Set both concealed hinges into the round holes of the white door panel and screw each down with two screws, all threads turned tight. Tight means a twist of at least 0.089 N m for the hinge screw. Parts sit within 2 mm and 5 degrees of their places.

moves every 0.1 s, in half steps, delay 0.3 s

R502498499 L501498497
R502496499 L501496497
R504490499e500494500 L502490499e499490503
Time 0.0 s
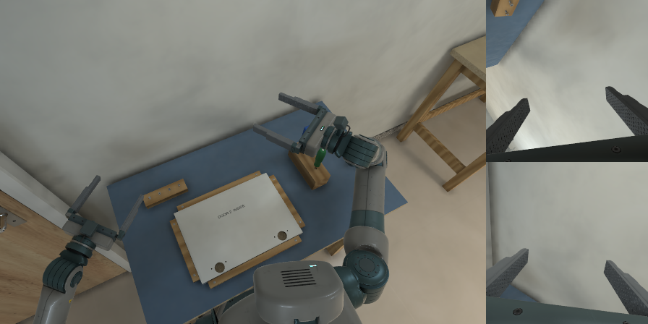C559 R518662392417507555555501583128e614722389 L409704353531507595409472532128e371743219

R503482497e500486500 L502480499e499480503
R503470497e500476500 L502470499e500470500
R503462497e500466500 L503460497e500462500
R501452497e500458500 L503452497e498454501
R502444499e498450501 L503444497e497446503
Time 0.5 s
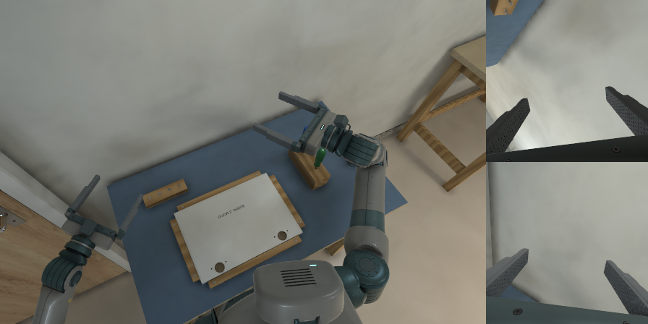C559 R518661392417507555555501583128e614721389 L409703354531507595409472532128e371742219

R502436499e497440503 L502436499e495438504
R504436499e496442501 L502436499e495438504
R503442497e498448501 L501442497e498444501
R503446497e500450500 L501446497e498446501
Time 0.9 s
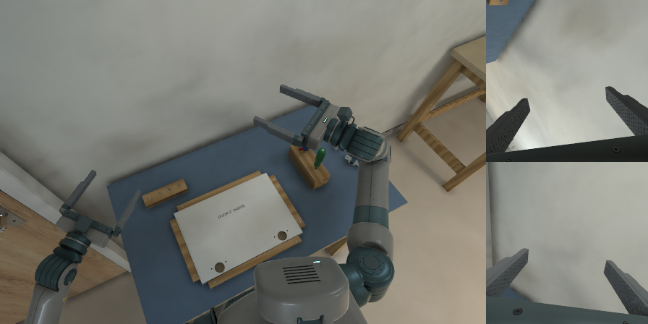C559 R518654392417507555555501583128e614713389 L409696353531507595409472532128e371734219

R501450497e500454500 L501450497e498450501
R502456499e500460500 L504454499e501454502
R504450499e500456500 L504450499e501452502
R504446499e500452500 L504446499e501448502
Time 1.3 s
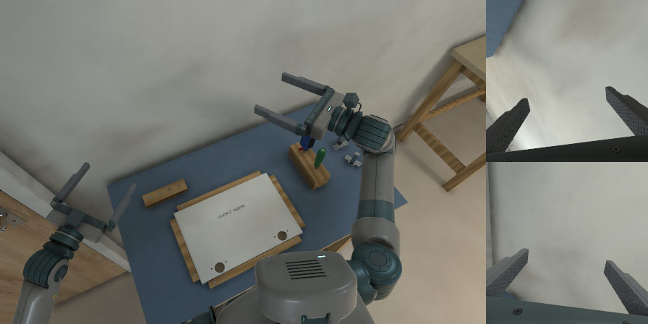C559 R518642392417507555555501583128e614703390 L409684353531507595409472532128e371724219

R503442497e500448500 L501442497e498444501
R503446497e500452500 L501446497e498446501
R503450497e500454500 L501450497e498450501
R502456499e500460500 L504454499e500454500
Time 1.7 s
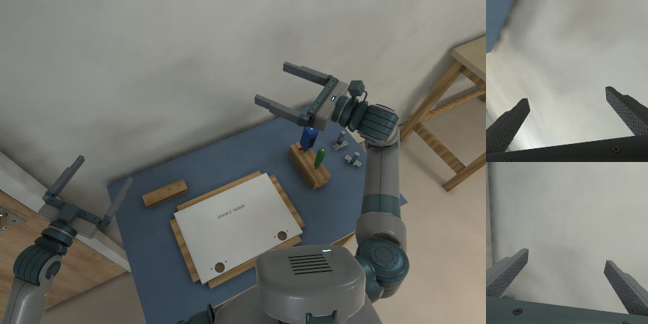C559 R518634392417507555555501583128e614694390 L409677354531507595409472532128e371715219

R502452499e500458500 L504452499e501452502
R502448499e500454500 L504448499e501448502
R503444497e500450500 L501444497e498446501
R503448497e500452500 L501446497e498448501
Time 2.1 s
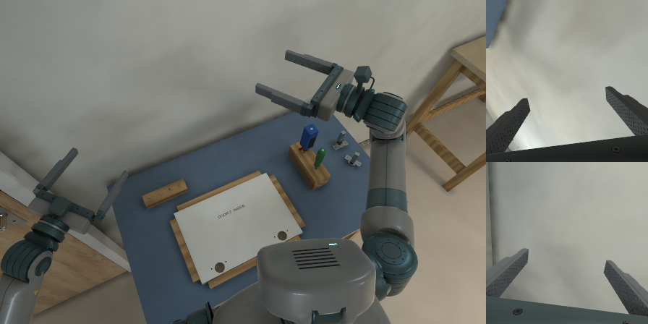C559 R518624392417507555555501583128e614685390 L409666354531507595409472532128e371706219

R503448497e498452501 L501448497e498448501
R504450499e500456500 L503450497e501450502
R504448499e498452501 L503448497e499448503
R503452497e500456500 L503450497e499452503
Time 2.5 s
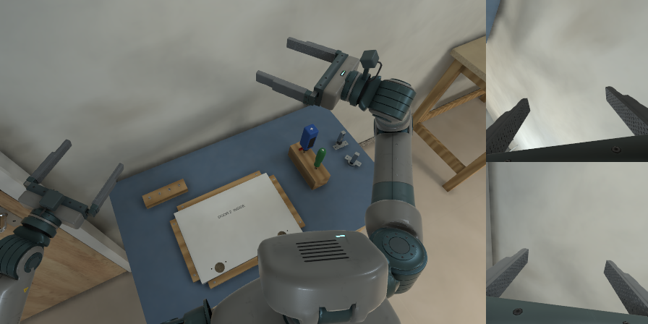C559 R518615392417507555555501583128e614676390 L409657354531507595409472532128e371697219

R503454497e500460500 L504454499e499454503
R501454497e500458500 L502452499e501454502
R502448499e500456500 L502448499e501450502
R504446499e500450500 L501444497e500444500
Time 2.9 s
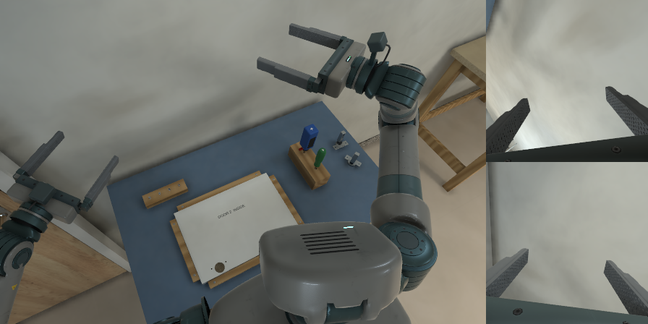C559 R518606392417507555555501583128e614667390 L409648353531507595409472532128e371688219

R503444497e500450500 L503444497e498444501
R503448497e500452500 L503448497e500448500
R503454497e501460497 L503454497e502454499
R504464499e503470497 L501464497e504462499
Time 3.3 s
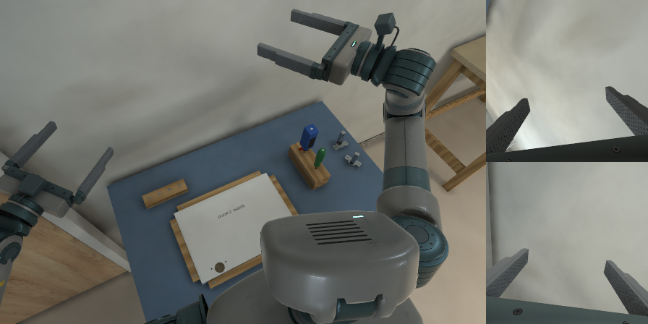C559 R518599392417507555555501583128e614658389 L409641354531507595409472532128e371680219

R504474499e501480497 L504474499e502472499
R504484499e500492500 L504484499
Re498496501
hold
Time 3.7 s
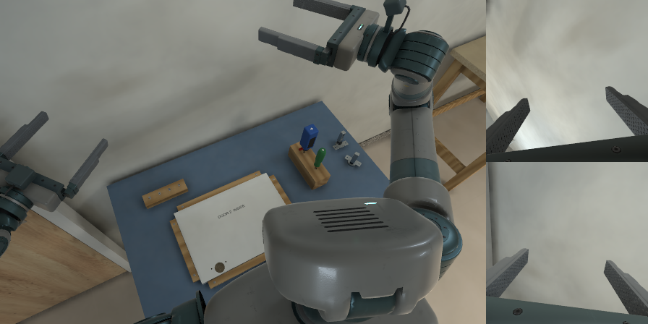C559 R518589392417507555555501583128e614650389 L409632353531507595409472532128e371671219

L501496497
hold
hold
hold
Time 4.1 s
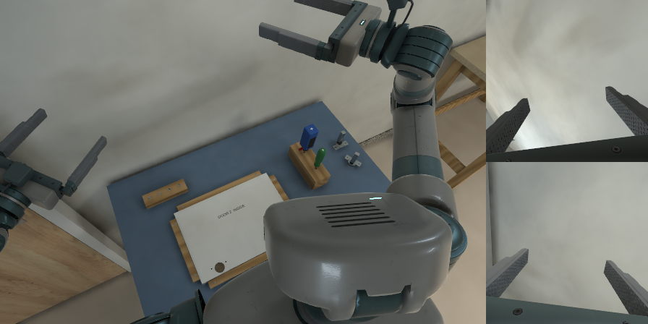C559 R518588392417507555555501583128e614649389 L409630354531507595409472532128e371669219

B495499499
B484497497
B469495494
B455493492
B447492490
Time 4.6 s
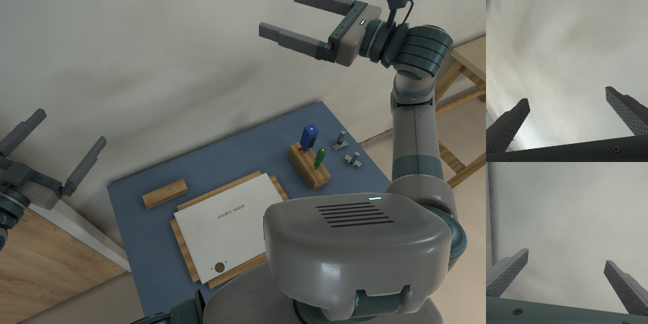C559 R518588392417507555555501583128e615648389 L409630354531507595409472532128e372669219

B445491490
B450492491
B460493493
B474496495
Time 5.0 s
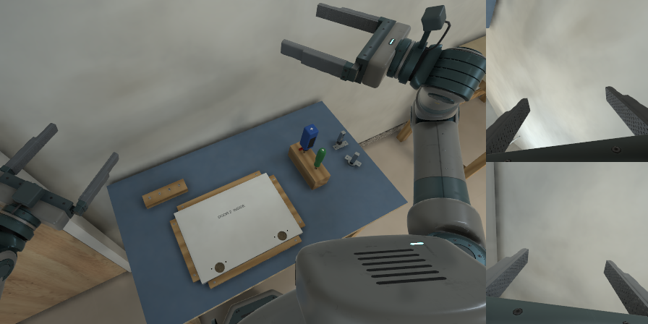C559 R530588376418507557557501582128e627648371 L420630341533507594410472534128e380670207

B490498497
hold
hold
hold
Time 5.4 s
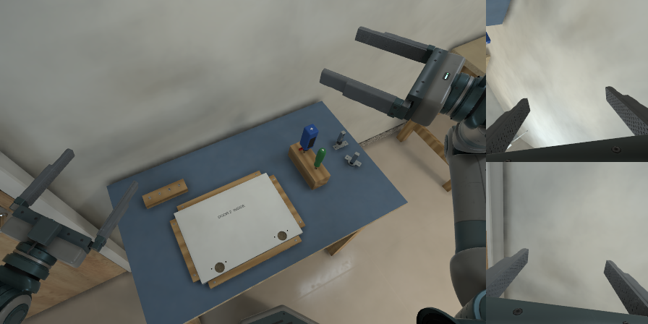C559 R543587359419507559559501581128e638649353 L432629326535507593411472536128e388669195

hold
hold
hold
hold
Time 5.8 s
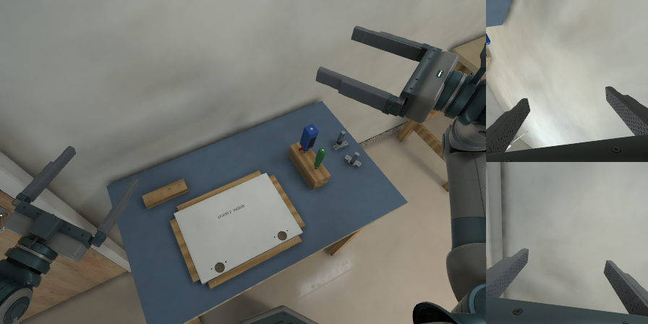C559 R542588362420508559559501581128e638649353 L431631329535507593411473536128e388669195

hold
hold
hold
hold
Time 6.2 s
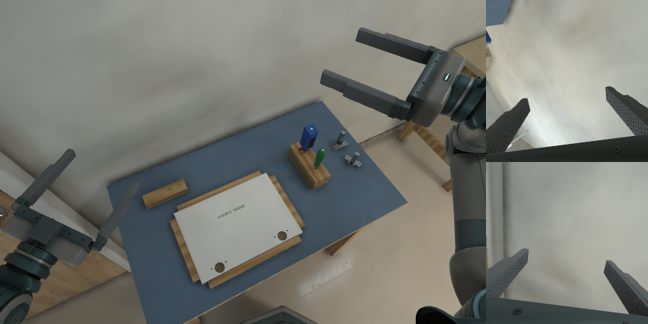C559 R543587360420507559559501581128e639648353 L432630327535507593411472536128e388669195

R513514499499500498500 L502506499497500503500
R523534509496500495500 L500520506493500505493
R538562520493500492500 L497538514488500509500
R549584528491500488500 L497554520485500512494
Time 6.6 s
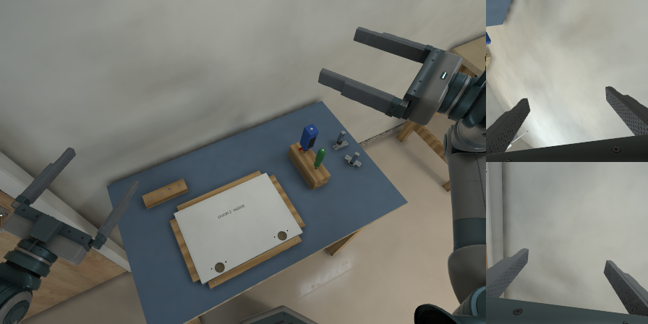C559 R543588361419507559559501581128e639648353 L432630328535507593411472536128e388669195

R560604533488500485500 L495572527480502516500
R567614535487500483500 L493586533475502520492
R569618536487502482500 L490596536472502521500
R567618536487502482500 L488600537470502522493
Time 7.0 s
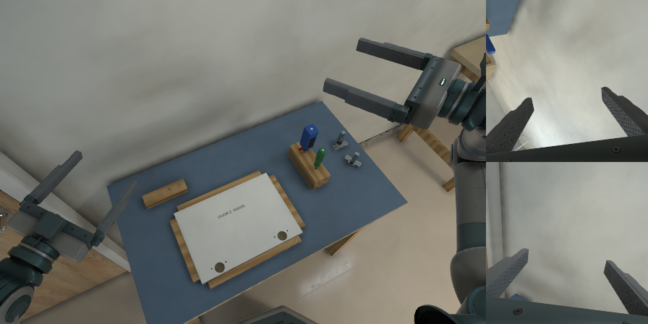C559 R548597364420513558559501581128e646656348 L431636330535514593412470538115e387666195

R565618537487502482500 L486602537470504522500
R565618537487500482500 L486604535470504522492
R567618536487500482500 L487604535470504522500
R569618536487502482500 L487602535470504522493
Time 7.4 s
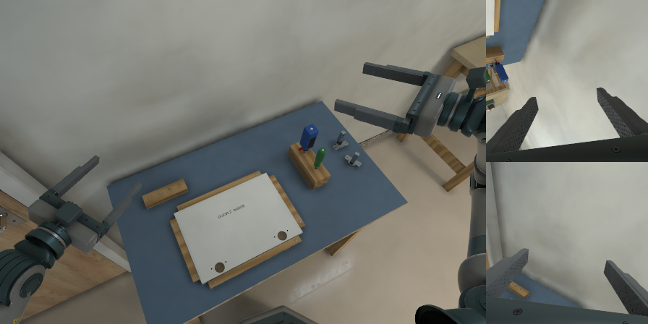C559 R558615370422524557559501580128e662669334 L429650336534530589416467543100e384660201

R568618534487502482500e536540431 L487600535470506522500
R568618534487502482500 L487600535470506522492
R567618535487502482500 L487602535469506520500
R567618536487502482500 L486602535469506520492
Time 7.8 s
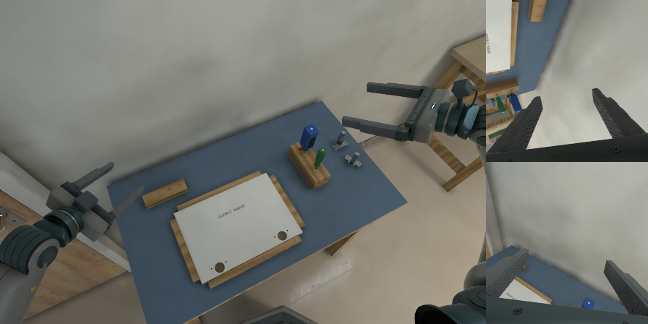C559 R571639377426539554560501580128e673677319 L426672344530553580423465553085e384666213

R569618536487502482500 L485600534469508520500
R568618534487502482500 L485600534469508520493
R568618534488502481500 L487600533469508520500
R568618534488502481500 L487600533469508520492
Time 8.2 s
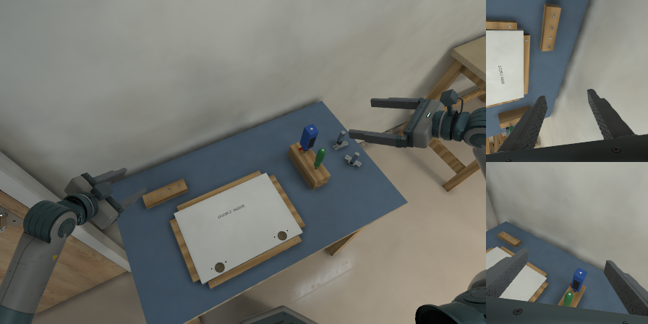C559 R583661384431551551560502580128e678683308 L424690350526570567430466563069e387672228

R568618534487502482500 L484598532469508520500
R568616534487502482500e500510489 L484596532468508518493
R567616535487502482500 L484596532468508518500
R567616535488502481500 L484596532468510518492
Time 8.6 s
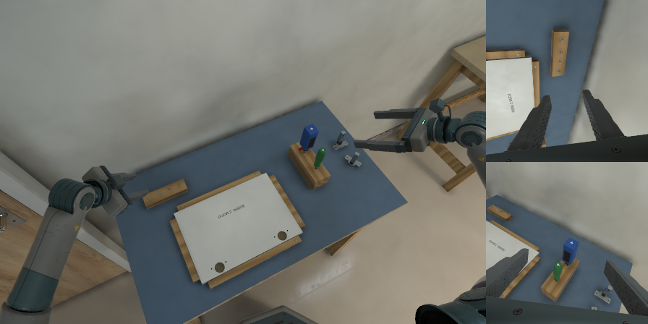C559 R595682391437562547561501579128e681685301 L422709357520584551438471573054e391675243

R568616532488502481500 L484596532468510517500
R568614532488502481500 L484594532470510516494
R568614534487502482500 L485592529470510516500
R566614533487502483500e475516524 L485586529472510515495
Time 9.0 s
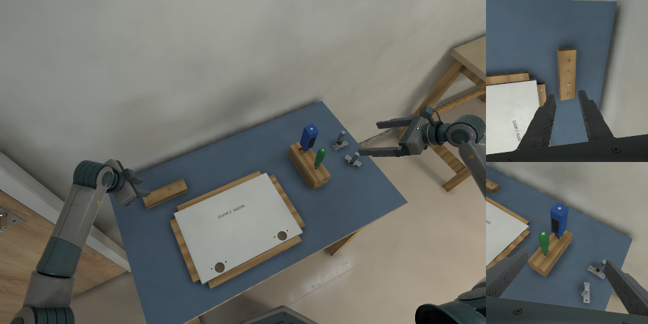C559 R607704398445572542561501579128e681686299 L419726363512594532445480581039e398678258

R557610532489502483500e469522527 L486576525475508512500
R544602530492502486500 L488562519478506510500
R522580524494502489500 L492544512486504508500
R502556516 L495528508491504505500
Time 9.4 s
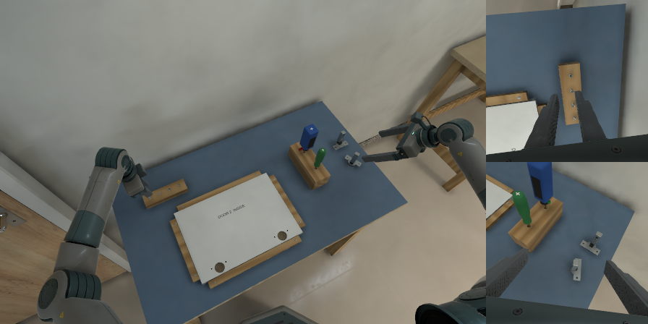C559 R618722403452580537562501579128e679687301 L416741368506599515451490587028e409678275

R495528508 L496514501495502504500
L497506499
hold
hold
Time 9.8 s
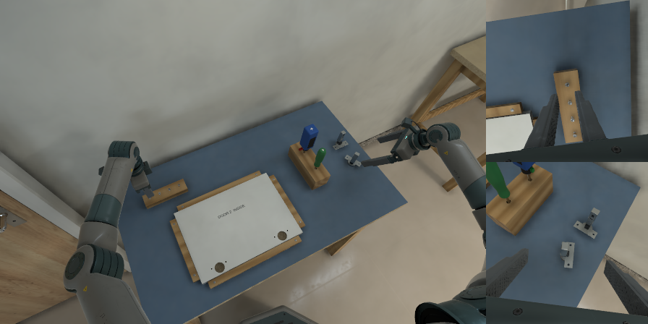C559 R625741409459585532562501578128e674691305 L415753373501600501455500589028e418677286

hold
hold
R497496497
R496494495 L498496494
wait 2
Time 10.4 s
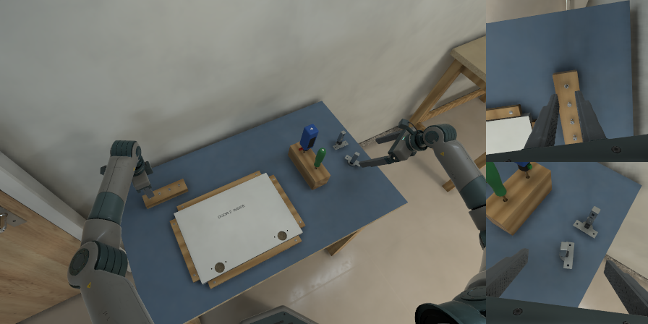C559 R624743410459585533563500578128e673692305 L414754373500600500455500590028e419677288

hold
hold
R490512502500498500500
R481528507
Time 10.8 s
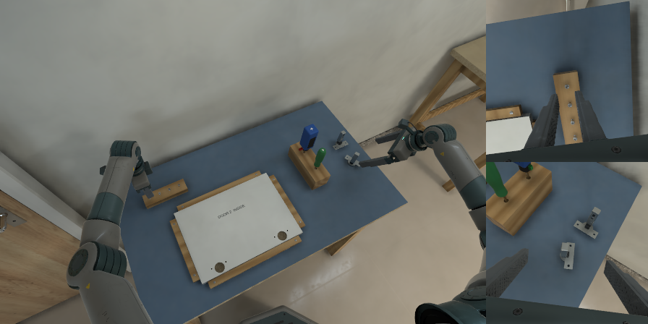C559 R624742410459585533563500578128e673692305 L414754373500600500455500590028e418677287

R467552515500496500500
R459566522
R457572523
R462566523
R468556518
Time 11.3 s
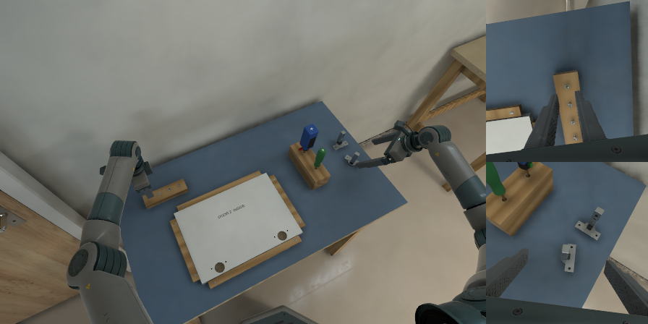C559 R621747411459585532562500579128e670694307 L414754373500600500455500590028e419677287

R475544514501500497500
R485526506e468516512
hold
hold
